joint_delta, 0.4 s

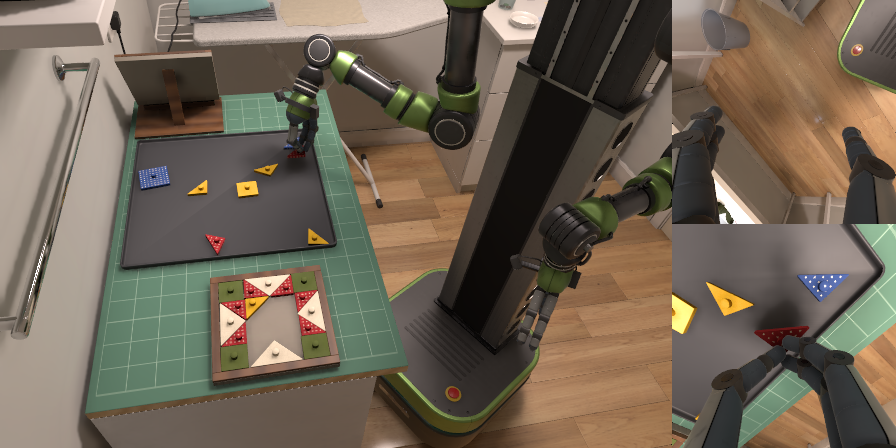R joints 62 -15 126 39 -98 113, 278 -442 72, 0 -1 -100, -96 -27 0, 0, tips 0 -7 145, 12 7 147, -12 3 146. L joints -10 -43 135 0 -109 28, 212 239 21, 37 24 -90, -89 -20 -42, 126, tips 0 75 145, 12 -74 147, -12 -74 147. Torso joints 658. Base. Camera 895 369 870, -47 -50 -73, -76 64 5

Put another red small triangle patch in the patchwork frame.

R488506507499487512500t500503499i500496499m500498499 B500500500
